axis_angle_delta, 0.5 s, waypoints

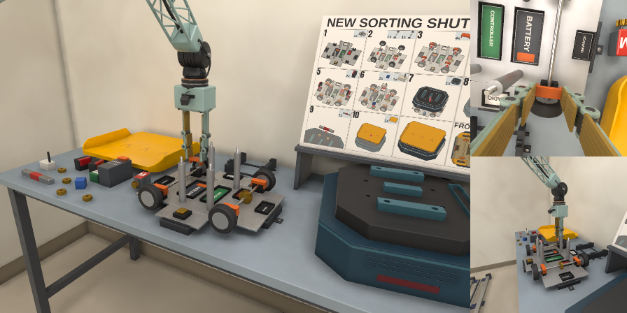R 964 122 118, 0 0 -100, 0 100 0, 47. Base. Camera 52 -495 510, 84 42 -34, 46 -89 3

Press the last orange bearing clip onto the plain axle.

position: 0.0 0.0 -2.2; rotation: 0.02 -0.04 1.00 2.2; gripper: 3.6
base: 0.0 0.0 0.0
